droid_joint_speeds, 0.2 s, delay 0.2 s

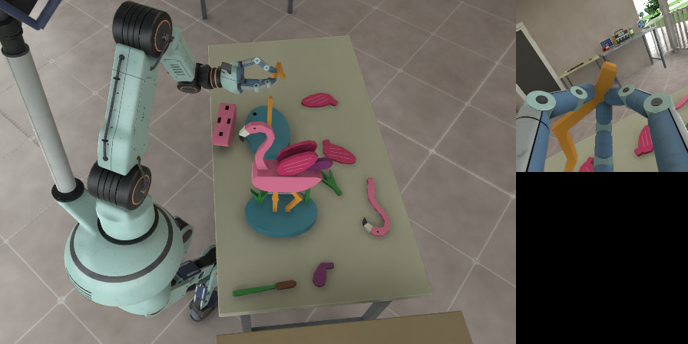R joints -19 22 126 -107 95 -56, 471 -82 338, 53 -84 13, -41 -39 -83, 8, tips 0 -16 146, 8 6 143, -7 7 143. Torso joints 187. Base. Camera -233 -626 1201, 41 36 -84, 64 -77 -1

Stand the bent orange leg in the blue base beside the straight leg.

[-0.02, 0.04, 0.05, -0.13, -0.04, -0.24, 1.00, 0.000, 0.009, -0.010, 0.000, 0.000, -0.005, 0.000, 0.000, 0.000, 0.000, 0.000, 0.000, 0.00]
